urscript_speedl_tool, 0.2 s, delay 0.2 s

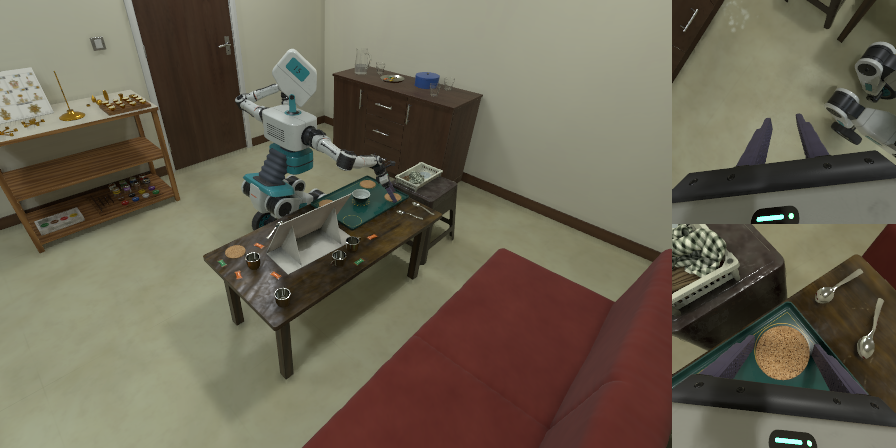R 376 1223 1973, 50 87 -1, -2 0 -100, 108. L -279 1026 2637, 26 97 -1, -2 0 -100, 45. Base. Camera 1245, 1 59 81, 100 -2 0

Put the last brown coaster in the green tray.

speedl(in_tool([-0.067, -0.151, -0.123, 0.33, -0.23, -0.62]), a=5) # right
rq_move(9) # right
speedl(in_tool([0.000, 0.000, 0.000, 0.00, 0.00, 0.00]), a=5) # left
rq_move(166) # left
set_base([0.000, 0.000, 0.00])
